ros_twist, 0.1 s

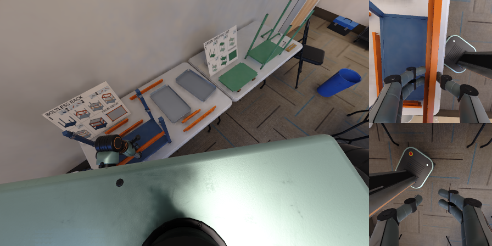R 123 -243 209, -3 7 -100, 59 -80 -7, 31, tips 0 -25 145, 12 23 146, -12 23 146. L 294 229 231, 7 -13 -99, -85 -52 1, 15, tips 0 16 144, 12 -16 146, -12 -17 146. Base. Camera 109 -9 930, 41 -6 -91, -15 -99 0

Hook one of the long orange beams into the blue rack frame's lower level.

right_twist: {linear: {x: 0.000, y: 0.000, z: 0.000}, angular: {x: 0.00, y: 0.00, z: 0.00}}
right_gripper: {position: 0.031}
right_thumb: {thumb_x: 0.000, thumb_y: 0.000, thumb_z: 0.000}
right_index: {index_x: 0.000, index_y: 0.000, index_z: 0.000}
right_middle: {middle_x: 0.000, middle_y: 0.000, middle_z: 0.000}
left_twist: {linear: {x: 0.006, y: 0.001, z: -0.045}, angular: {x: 0.00, y: 0.00, z: 0.00}}
left_gripper: {position: 0.000}
left_thumb: {thumb_x: 0.000, thumb_y: 0.000, thumb_z: 0.000}
left_index: {index_x: 0.000, index_y: 0.000, index_z: 0.000}
left_middle: {middle_x: 0.000, middle_y: 0.000, middle_z: 0.000}
cmd_vel: {linear: {x: 0.000, y: 0.000}, angular: {z: 0.00}}
